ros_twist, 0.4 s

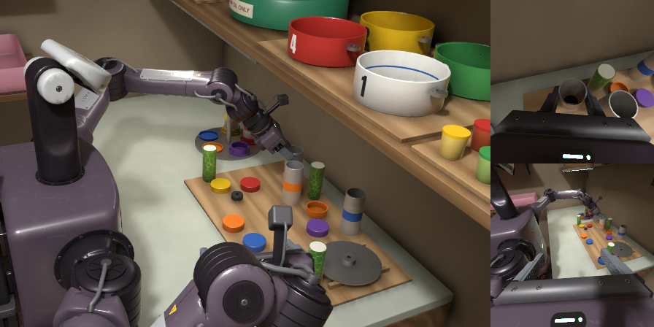R 254 -321 327, 21 91 -36, 98 -22 0, 110. L 682 251 99, 67 -23 -71, -33 -94 -1, 47. Base. Camera -41 -868 827, 40 77 -50, 90 -43 5

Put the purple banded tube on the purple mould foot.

right_twist: {linear: {x: 0.000, y: 0.000, z: 0.000}, angular: {x: 0.00, y: 0.00, z: 0.00}}
right_gripper: {position: 0.110}
left_twist: {linear: {x: -0.003, y: 0.016, z: 0.015}, angular: {x: 0.01, y: 0.02, z: 0.05}}
left_gripper: {position: 0.035}
cmd_vel: {linear: {x: 0.000, y: 0.000}, angular: {z: 0.000}}
